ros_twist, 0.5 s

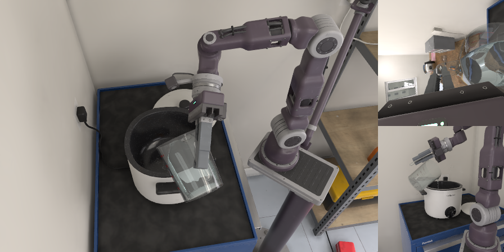R 197 342 342, -45 77 -45, 47 -22 -85, 10. Camera 5 651 932, 36 -50 -79, -81 -59 0

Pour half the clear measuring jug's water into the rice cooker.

twist: {linear: {x: 0.011, y: -0.005, z: 0.009}, angular: {x: 0.05, y: 0.10, z: 0.00}}
gripper: {position: 0.000}
